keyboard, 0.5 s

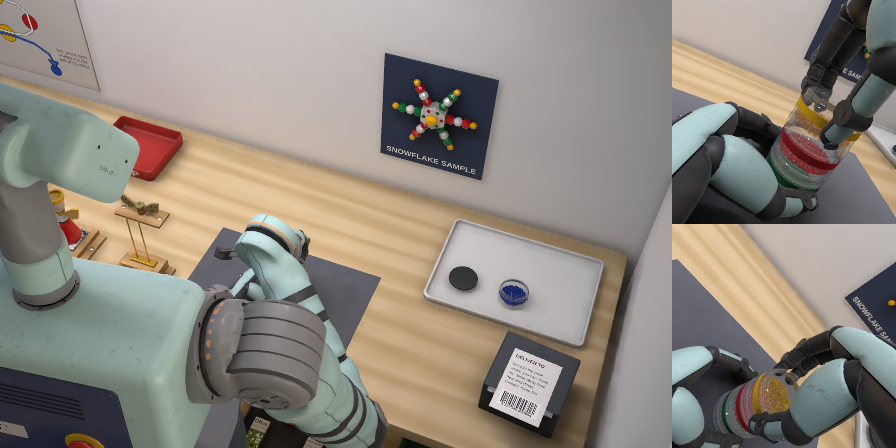R -85 1076 872, -1 100 1, 36 -1 93, 41, tips 14 12 104, 19 64 105, 3 67 105. L -85 1133 869, 94 33 -5, -6 1 -100, 43, tips 13 -13 104, 19 -68 106, 5 -69 106. Base. Camera 1154, -1 74 67, 100 1 0

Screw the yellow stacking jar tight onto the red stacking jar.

R> d1 r12 z4 thumb -9 -33 9 index 2 21 4 middle 0 16 3 L> x15
